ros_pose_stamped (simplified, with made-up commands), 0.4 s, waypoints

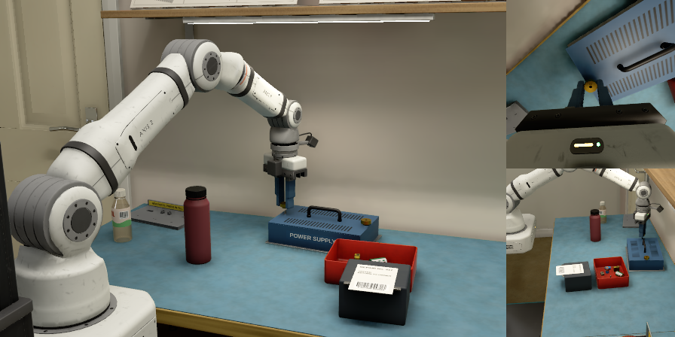R 736 -147 86, 0 0 -100, -48 -88 0, 24. Base. Camera -681 -627 546, 90 36 -24, 37 -93 -2
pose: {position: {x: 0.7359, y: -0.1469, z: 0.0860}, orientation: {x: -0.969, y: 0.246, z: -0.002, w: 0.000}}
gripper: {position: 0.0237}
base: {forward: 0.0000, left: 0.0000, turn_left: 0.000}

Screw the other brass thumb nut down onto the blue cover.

pose: {position: {x: 0.7364, y: -0.1470, z: 0.0722}, orientation: {x: -0.969, y: 0.246, z: -0.003, w: 0.000}}
gripper: {position: 0.0002}
